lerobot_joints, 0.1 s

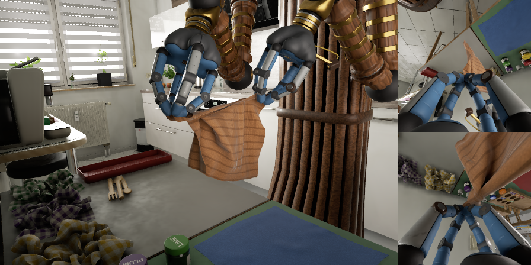R joints -36 24 1 98 -6 -86 -38, 732 176 1029, 53 24 -81, 21 89 40, 7, tips 0 -14 177, 7 -2 174, 1 12 176, -11 1 176. L joints -21 -15 22 147 25 -106 -72, 465 177 1029, 38 -32 -87, -1 93 -36, 3, tips 0 11 177, 11 -2 177, 0 -11 177, -12 3 178. Torso joints 494. Base. Camera 1007 630 1100, -58 -79 -22, -80 60 -5
{"right_j1.pos": -35.6, "right_j2.pos": 24.4, "right_j3.pos": 0.9, "right_j4.pos": 97.5, "right_j5.pos": -6.2, "right_j6.pos": -85.9, "right_j7.pos": -38.0, "right_grip.pos": 3, "right_thumb_x.pos": 0.0, "right_thumb_y.pos": -14.3, "right_thumb_z.pos": 176.9, "right_index_x.pos": 7.0, "right_index_y.pos": -2.0, "right_index_z.pos": 174.1, "right_middle_x.pos": 0.6, "right_middle_y.pos": 12.0, "right_middle_z.pos": 175.6, "right_ring_x.pos": -10.7, "right_ring_y.pos": 1.4, "right_ring_z.pos": 176.3, "left_j1.pos": -21.0, "left_j2.pos": -14.8, "left_j3.pos": 21.9, "left_j4.pos": 146.6, "left_j5.pos": 24.7, "left_j6.pos": -106.3, "left_j7.pos": -71.6, "left_grip.pos": 1, "left_thumb_x.pos": 0.0, "left_thumb_y.pos": 11.3, "left_thumb_z.pos": 176.9, "left_index_x.pos": 10.7, "left_index_y.pos": -1.9, "left_index_z.pos": 176.9, "left_middle_x.pos": -0.4, "left_middle_y.pos": -11.1, "left_middle_z.pos": 177.4, "left_ring_x.pos": -12.4, "left_ring_y.pos": 2.8, "left_ring_z.pos": 178.5, "t1.pos": 493.6, "forward.pos": 0.0, "left.pos": 0.0, "turn_left.pos": 0.0}

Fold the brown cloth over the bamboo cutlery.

{"right_j1.pos": -34.3, "right_j2.pos": 23.8, "right_j3.pos": 0.1, "right_j4.pos": 98.4, "right_j5.pos": -5.9, "right_j6.pos": -85.7, "right_j7.pos": -42.8, "right_grip.pos": 0, "right_thumb_x.pos": 0.0, "right_thumb_y.pos": -6.3, "right_thumb_z.pos": 172.6, "right_index_x.pos": -1.7, "right_index_y.pos": -0.3, "right_index_z.pos": 168.7, "right_middle_x.pos": 0.0, "right_middle_y.pos": 1.2, "right_middle_z.pos": 168.8, "right_ring_x.pos": 1.6, "right_ring_y.pos": 0.3, "right_ring_z.pos": 168.7, "left_j1.pos": -23.0, "left_j2.pos": -14.9, "left_j3.pos": 22.1, "left_j4.pos": 146.8, "left_j5.pos": 24.2, "left_j6.pos": -105.9, "left_j7.pos": -70.4, "left_grip.pos": 0, "left_thumb_x.pos": 0.0, "left_thumb_y.pos": 3.3, "left_thumb_z.pos": 172.6, "left_index_x.pos": -3.2, "left_index_y.pos": 0.3, "left_index_z.pos": 168.5, "left_middle_x.pos": 0.0, "left_middle_y.pos": 4.0, "left_middle_z.pos": 168.2, "left_ring_x.pos": 4.6, "left_ring_y.pos": 0.2, "left_ring_z.pos": 168.2, "t1.pos": 493.4, "forward.pos": 0.2, "left.pos": 0.1, "turn_left.pos": 0.0}
